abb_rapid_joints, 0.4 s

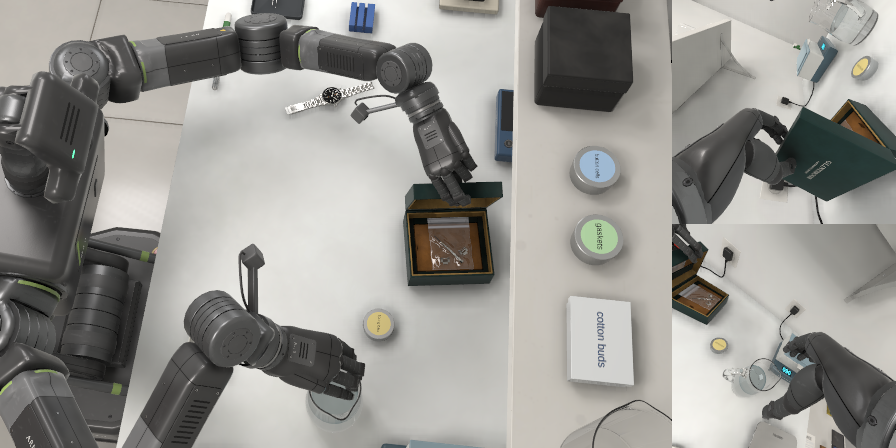R joints 125 51 -73 107 -98 97 -126, 525 -219 1030, 0 0 -100, 100 0 0, 91, tips 15 -6 124, 21 100 125, 4 100 125, -12 100 122, -28 100 105. L joints 86 31 -45 71 90 -57 -64, 728 128 920, 58 -21 -79, -12 93 -34, 29, tips 15 -27 124, 24 -70 125, 6 -73 125, -10 -41 57, -21 -41 52. Torso joints 134. Camera 566 -466 2124, -3 39 -92, 99 10 1
T_ROB_R: MoveAbsJ [124.9,50.7,-72.8,106.6,-98.5,97.2,-126.1], vmax, fine, tool0;
T_ROB_R: g_MoveTo 90.9;
T_ROB_R: Set_thumb [15.2,-6.1,124.2];
T_ROB_R: Set_index [21.0,99.6,125.4];
T_ROB_R: Set_middle [4.0,100.1,125.3];
T_ROB_R: Set_ring [-12.5,100.4,121.7];
T_ROB_R: Set_little [-28.1,100.0,104.6];
T_ROB_L: MoveAbsJ [86.2,30.9,-45.1,70.5,90.5,-57.4,-63.6], vmax, fine, tool0;
T_ROB_L: g_MoveTo 28.8;
T_ROB_L: Set_thumb [15.0,-27.4,123.6];
T_ROB_L: Set_index [23.7,-69.7,125.1];
T_ROB_L: Set_middle [5.9,-72.8,124.9];
T_ROB_L: Set_ring [-9.6,-40.6,57.3];
T_ROB_L: Set_little [-21.4,-40.6,52.1];
Set_torso [134.3];

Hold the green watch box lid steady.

T_ROB_R: g_MoveTo 91.0;
T_ROB_R: Set_thumb [15.1,-6.2,124.2];
T_ROB_R: Set_middle [4.0,100.3,125.3];
T_ROB_R: Set_ring [-12.5,100.2,121.7];
T_ROB_L: MoveAbsJ [87.3,29.8,-42.0,62.3,98.4,-65.1,-76.9], vmax, fine, tool0;
T_ROB_L: g_MoveTo 13.9;
T_ROB_L: Set_thumb [16.0,-35.5,121.6];
T_ROB_L: Set_index [22.8,-63.3,123.9];
T_ROB_L: Set_middle [5.9,-67.8,123.9];
T_ROB_L: Set_ring [-10.6,-42.9,55.8];
T_ROB_L: Set_little [-21.2,-40.8,51.4];
